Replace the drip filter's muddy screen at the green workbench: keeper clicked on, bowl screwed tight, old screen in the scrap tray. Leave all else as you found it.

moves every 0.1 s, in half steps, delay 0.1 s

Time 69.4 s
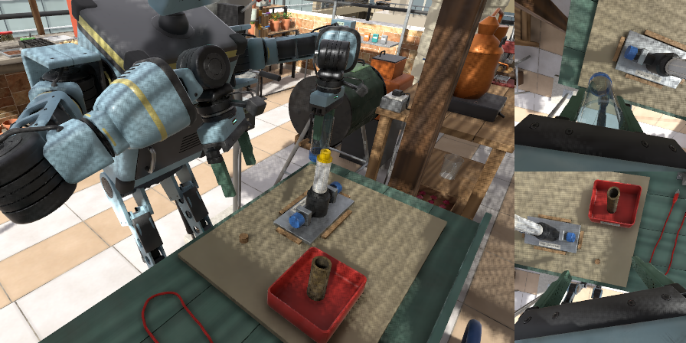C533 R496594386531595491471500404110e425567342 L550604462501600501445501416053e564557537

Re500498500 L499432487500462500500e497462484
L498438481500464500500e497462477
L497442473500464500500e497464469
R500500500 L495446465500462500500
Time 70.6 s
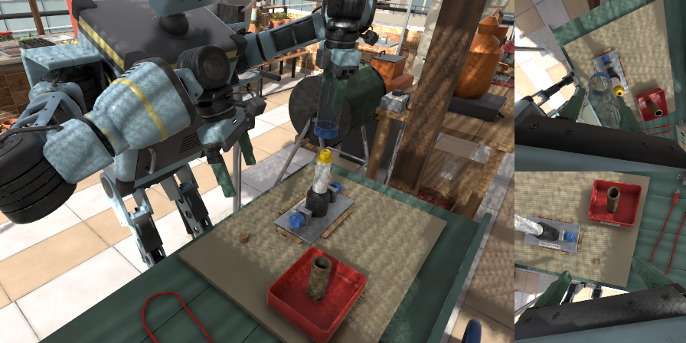C533 R496594387531595491471500404110e425567342 L546573434501600502528501404053e560536508

L492502432497464499500
L493508444500470500500
L494508461500480500500
L496504480500490500500
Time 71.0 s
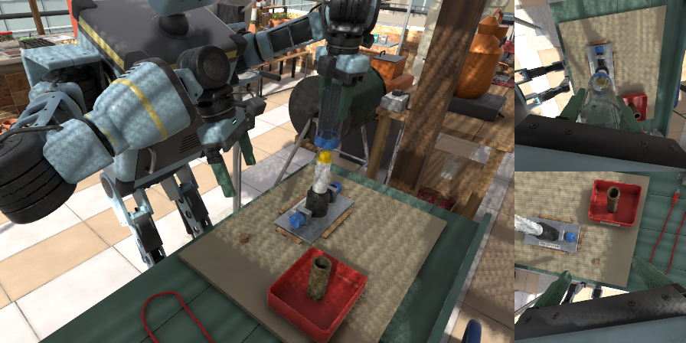C533 R496594386531595491471500404110e425567342 L544573420501600502550501413053e556534495

hold
L500500500
hold
L500502500
L500520500500492500500
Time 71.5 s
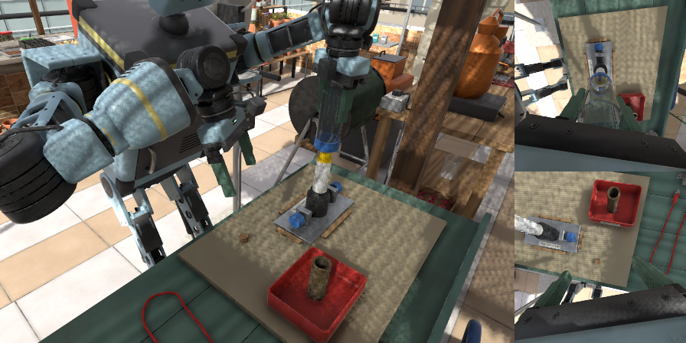C533 R496594387531595491471500404110e425567342 L544574419501600501552501415053e555534493

L500544500500482500500e508512508
L501566502500474500500e511518510
L502576499500470500500
L502582499500468500500
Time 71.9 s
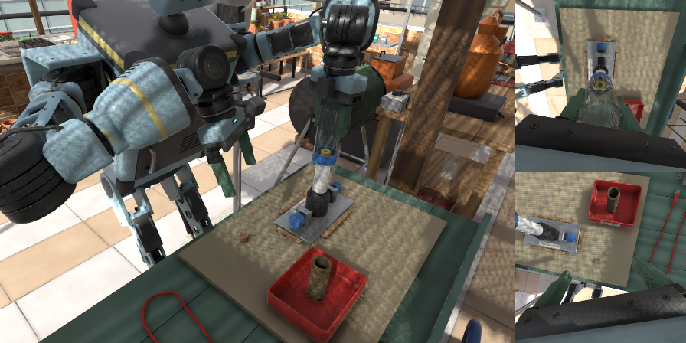C533 R496594387531595491471500404110e425566342 L544585419501600501565501424053e557536494

L500578500500468500500
L498560501498478501500
L500542500498490501500
L500532500500496500500
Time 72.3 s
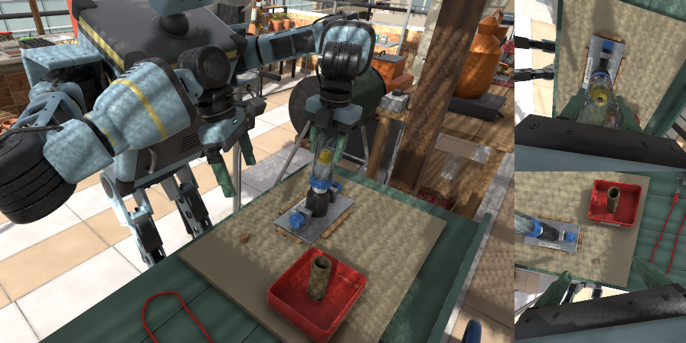C533 R496594386531595491471500404110e425567342 L544600419500600501578500437053e559543494

L500528500
L500520500
L500512500
hold
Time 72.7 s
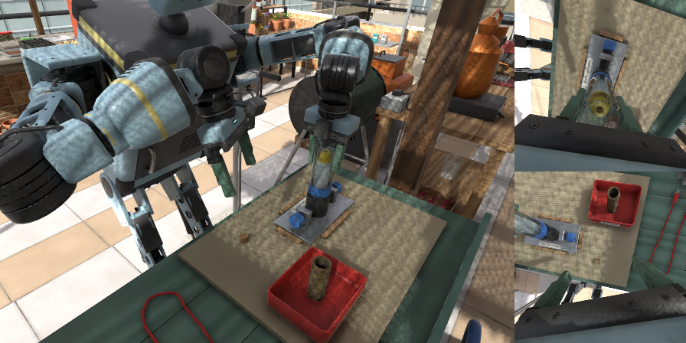C533 R496594387531595491471500404110e425566342 L544605419501600501578500438054e560545494

hold
L499504498
hold
L499504498500506500500
L499504498500544500500
L501504497500586500500
